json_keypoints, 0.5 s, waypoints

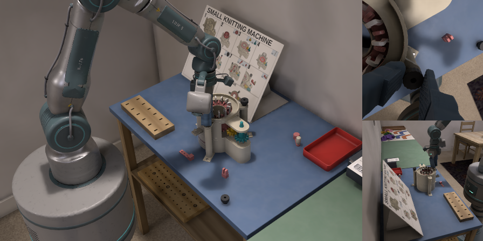R 427 -141 164, -13 -13 -98, -71 -68 19, 24. Base. Camera -309 -1098 1160, 43 64 -63, 79 -61 -8
{"arm": {"points": [442.8, -124.9, 282.0, 442.6, -125.4, 159.9, 411.3, -155.6, 168.2]}, "base": [0.0, 0.0, 0.000]}

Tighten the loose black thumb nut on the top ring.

{"arm": {"points": [444.8, -137.0, 281.7, 440.1, -135.3, 160.6, 409.3, -121.1, 166.9]}, "base": [0.0, 0.3, 0.000]}
